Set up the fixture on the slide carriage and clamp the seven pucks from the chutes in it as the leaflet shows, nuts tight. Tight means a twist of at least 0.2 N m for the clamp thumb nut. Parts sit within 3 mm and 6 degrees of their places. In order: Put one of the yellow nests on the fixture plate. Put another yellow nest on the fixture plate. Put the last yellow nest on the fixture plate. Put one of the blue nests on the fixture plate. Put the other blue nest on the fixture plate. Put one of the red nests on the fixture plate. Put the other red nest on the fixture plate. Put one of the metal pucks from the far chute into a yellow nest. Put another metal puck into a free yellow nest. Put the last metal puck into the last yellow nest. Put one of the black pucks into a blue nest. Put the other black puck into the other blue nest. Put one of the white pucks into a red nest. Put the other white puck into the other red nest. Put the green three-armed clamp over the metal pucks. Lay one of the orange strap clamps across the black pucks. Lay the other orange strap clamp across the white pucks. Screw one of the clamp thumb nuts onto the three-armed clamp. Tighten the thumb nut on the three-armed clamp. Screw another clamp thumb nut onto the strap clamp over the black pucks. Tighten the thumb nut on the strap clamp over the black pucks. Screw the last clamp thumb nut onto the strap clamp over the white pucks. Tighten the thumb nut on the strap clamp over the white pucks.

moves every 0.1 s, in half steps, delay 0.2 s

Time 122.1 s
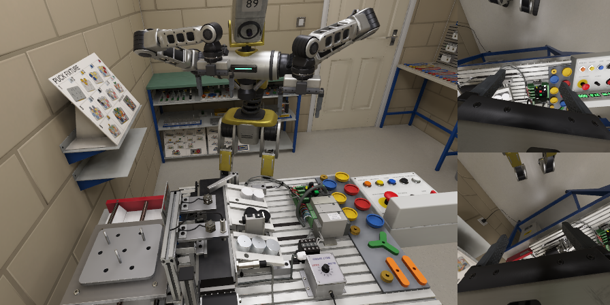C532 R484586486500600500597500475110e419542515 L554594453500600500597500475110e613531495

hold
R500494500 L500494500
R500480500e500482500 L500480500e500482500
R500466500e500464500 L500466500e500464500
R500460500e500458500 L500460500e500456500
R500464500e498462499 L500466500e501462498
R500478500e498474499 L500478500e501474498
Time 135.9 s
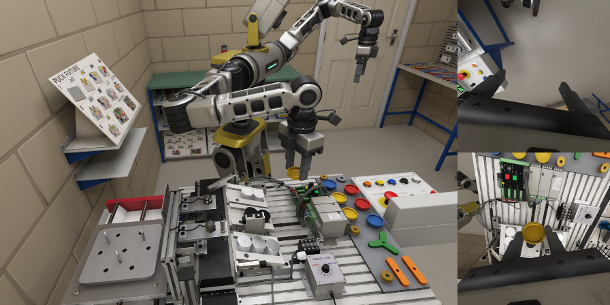C532 R536604385500600500545500410045e466564398 L631584519500600500553500585110e609521587

R399482469502484501500
R398482473501484503500
R399482475499484502500e444502546
R398482477500484500500e450500549
R397482479500484500500e452484553
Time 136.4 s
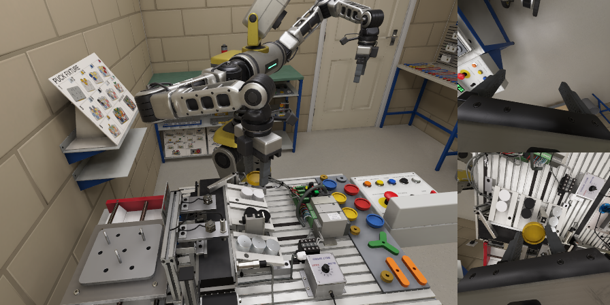C532 R509600376500600500558500418045e448562409 L631584519500600500553500585110e609521587

R397484479500486500500e459462553
R397484479499486502500e465450554
R397486479499484502500e471458550
R396490481500484500500e478476541
R396496481500484500500
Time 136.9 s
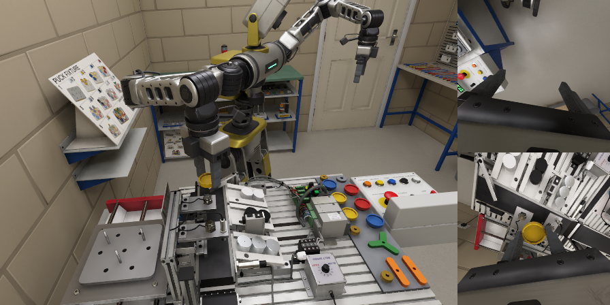C532 R481595370500600500569500427045e435555424 L631585519500600500553500585110e609521587

R394500480499484502500
R394506480499484502500
R398514477499484502500
R402526473499486502500
R407538471500486500500
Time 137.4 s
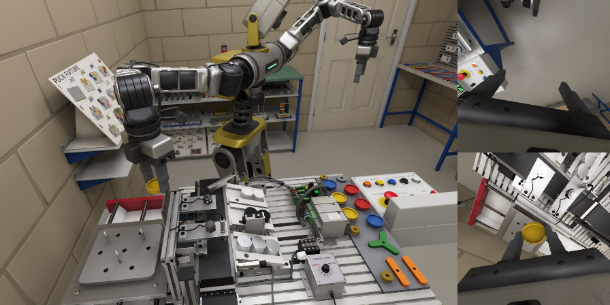C532 R452594364500600500579500438045e431552432 L631584519500600500553500585110e609521587

R424558474500486500500e504522487
R442578481499490502500e502530486
R469586487e501532494
R489580495499498502500
R501558498
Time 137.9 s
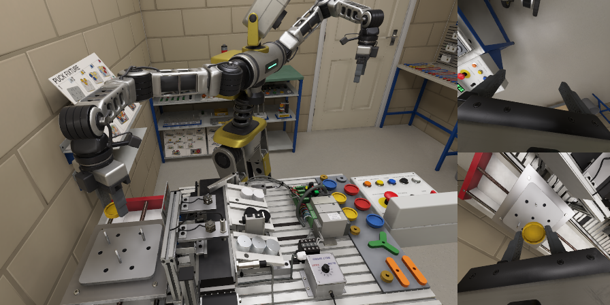C532 R429607358500600500586500448045e431556430 L631584519500600500553500585110e609521587

R502534501
R502516501
hold
hold
hold
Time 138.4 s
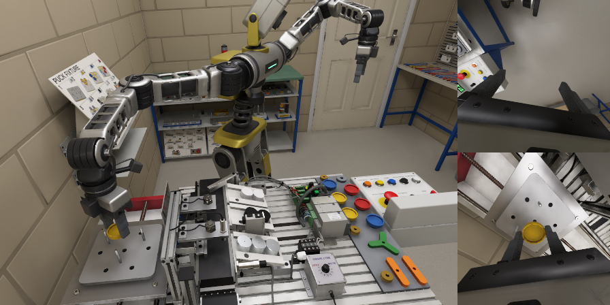C532 R427621357500600500586500449045e431560429 L631584519500600500553500585110e609521587

hold
R500510496
R501524494
R500540496
R499550497
R501546498
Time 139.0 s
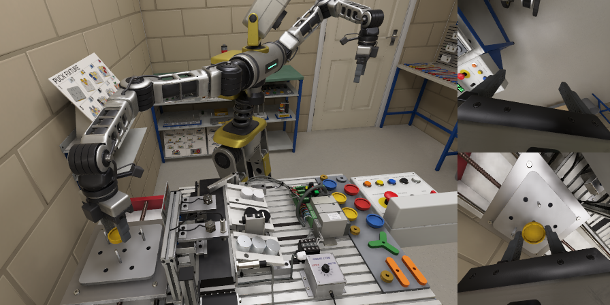C532 R428625356500600500586500449045e432561428 L631584519500600500553500585110e609521587

R502536501
R500526500
R500520500
R500516500
R501516498
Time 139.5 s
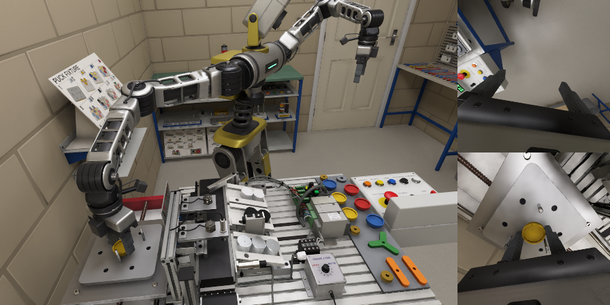C532 R428635356500600500586500449045e433564427 L631584519500600500553500585110e609521587

hold
R501504498
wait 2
R501504498500500500510
R501504498500500500504
hold
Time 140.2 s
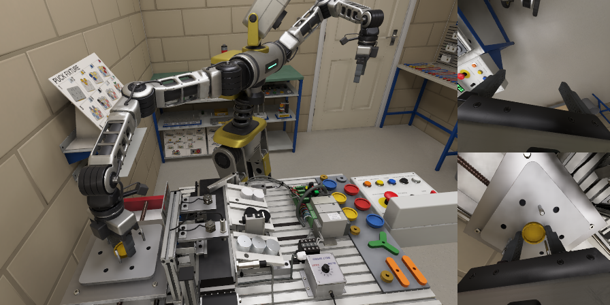C532 R428637356500600500586500449045e433565426 L631585519500600500553500585110e609521587

hold
hold
hold
R498488499
R500472500e495496506
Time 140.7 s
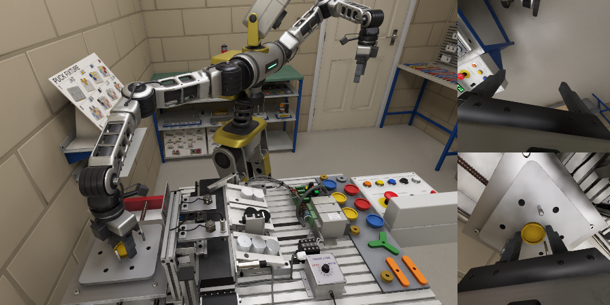C532 R428638356500600500586500449049e433565426 L631584519500600500553500585110e609521587

R499448502e496492509
R500424500
R500406500
R502396501
R510394503e501472503
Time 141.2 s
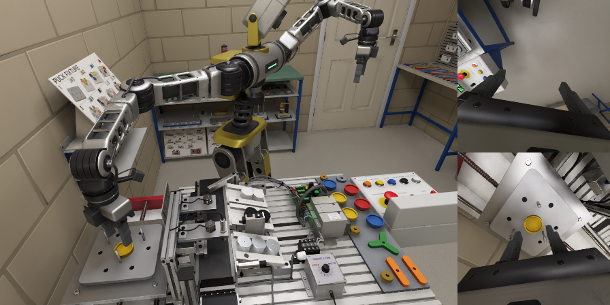C532 R428624356500600499586500449049e432562428 L631584519500600500553500585110e609521587

R522400506501504498505
R552422512501510498500
R583446518500514500500
R600464519500518500500
R603474521502520501500
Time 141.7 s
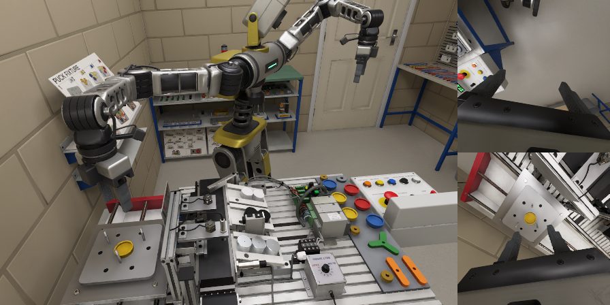C532 R433600358500600499584499446054e432554429 L631584519500600500553500585110e610521587

R607486523503520499500e506504487
R609496524501518498500
R607502523501518498500
R609506524501518498500
R607510523501518498500
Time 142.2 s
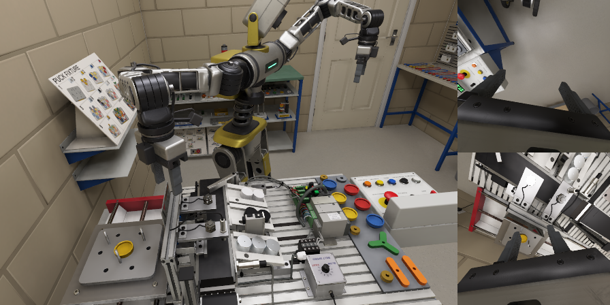C532 R464594364500600500572500431054e433553428 L631584519500600500553500585110e610521587

R607512523500520500500
R608514521500520500500
R606516520501518498500
R605518522501518498500e545524448
R604520524500520500500
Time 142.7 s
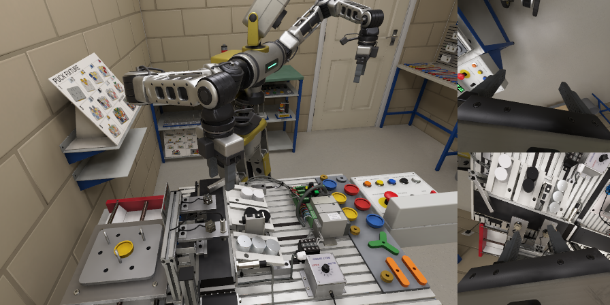C532 R494597370499600500559500419054e439554419 L631584519500600500553500585110e610521587

R605520522500520500500
R605520522499518497500
R605520522499518497500
R605518522500518500500
R605518522500520500500
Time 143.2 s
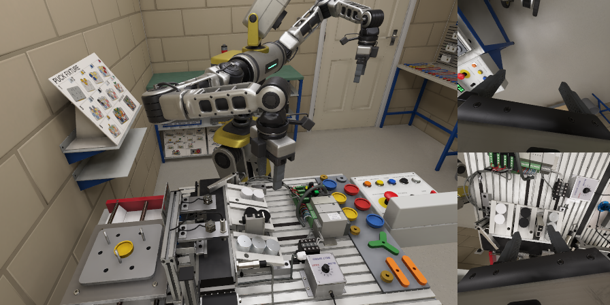C532 R523602377500600500544500410054e455561404 L631584519500600500553500585110e609521587

R605520522500520500500
R603520521500518500500e593524474
R605520522498518499500e595522482
R605518522499518497500
R604522524501518498500
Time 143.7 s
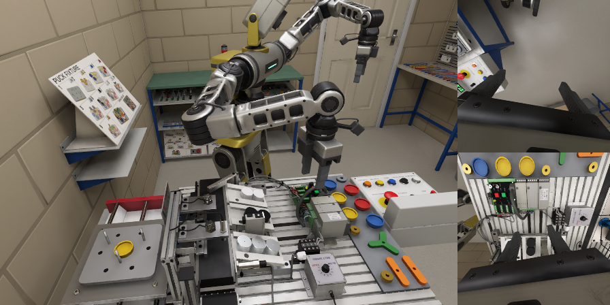C532 R551608383499600500527500404054e480570393 L631584519500600500553500585110e609521587

R600528522500518500500
R594540521500516500500
R573564515498512499500
R545588508498508499500
R521594503
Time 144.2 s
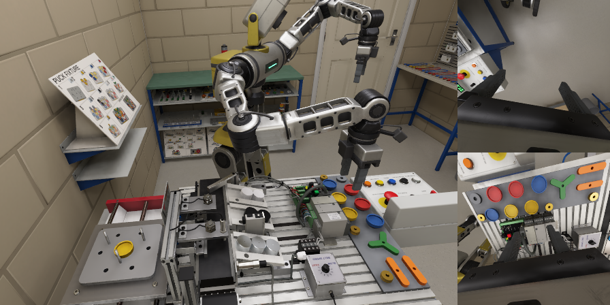C532 R579616389499600500511500401054e507576393 L631585519500600500553500585110e609521587

R504586500
R499562497499500497500
R498536499
R498516499
hold
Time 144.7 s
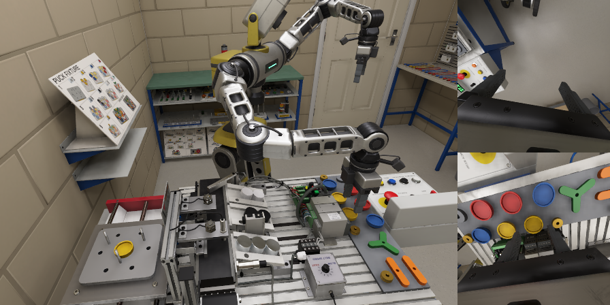C532 R583637389500600500508500400054e511585396 L631584519500600500553500585110e609521587

hold
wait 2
R502510501
R502520501
R500528500
R500530500
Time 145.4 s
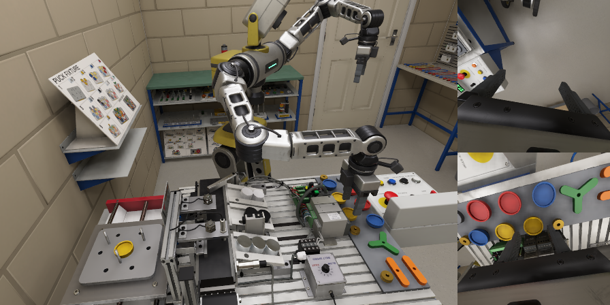C532 R583638389500600499508499400054e511586396 L631584519500600500553500585110e609521587

R502528501
R500522500
R500512500
hold
hold
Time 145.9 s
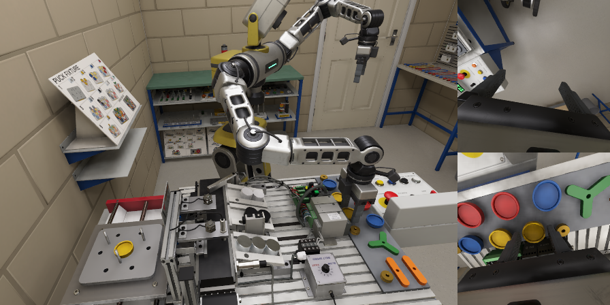C532 R583646389500600500508500400054e511588397 L631584519500600500553500585110e609521587

R500500500500500500482
hold
hold
hold
hold
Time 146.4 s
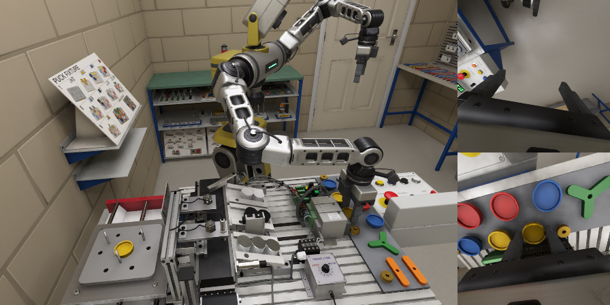C532 R583647389500600499508499400045e511588397 L631584519500600500553500585110e609521587

hold
R500488500
R500472500
R500446500
R498426499
R498408499
R495398497
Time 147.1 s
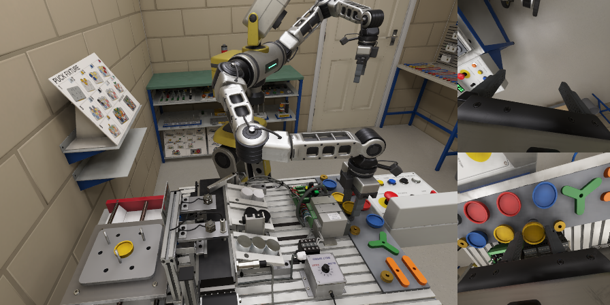C532 R583638389500600499508499400045e511586396 L631584519500600500553500585110e609521587

R475402492502504501500
R452414485502506501500
R426438478500508500500
R409462472499508502500
R401476470502510501500
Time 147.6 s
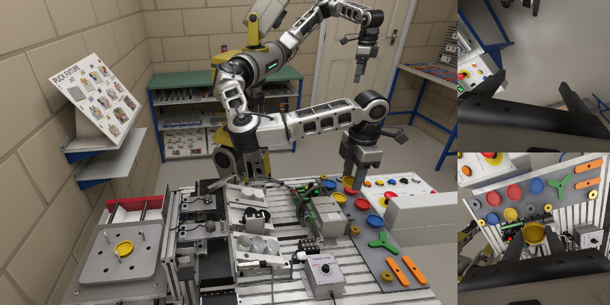C532 R577615388501600500506500400045e507577393 L631585519500600500553500585110e609521587

R399480469502510501500
R399480469502510501500
R401480470500510500500
R399480469499510502500
R399478469499510502500
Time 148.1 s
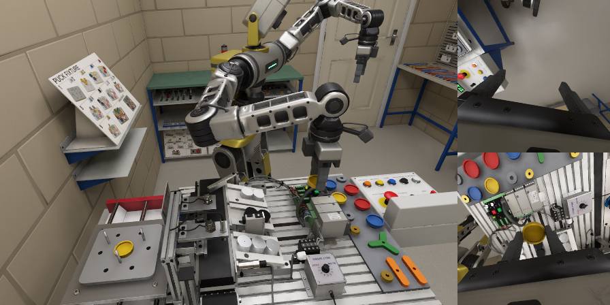C532 R548606379501600500496500400045e482571393 L631584519500600500553500585110e609521587

R401476470502510501500
R401476470502512501500
R400476467500512500500
R400478467500510500500
R399482469500510500500e444478542
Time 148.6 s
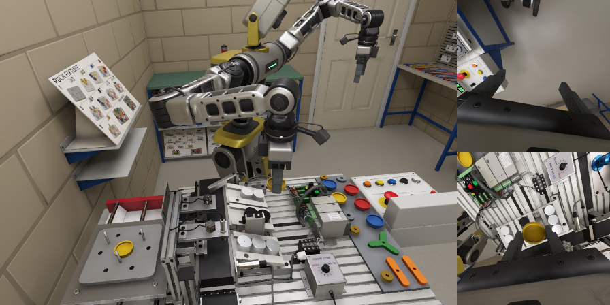C532 R523601371500600500487500401045e460563401 L631584519500600500553500585110e609521587

R399484469499510502500e451484541
R398486468499510502500
R398490468500510500500
R398494468500510500500
R398498468499512502500
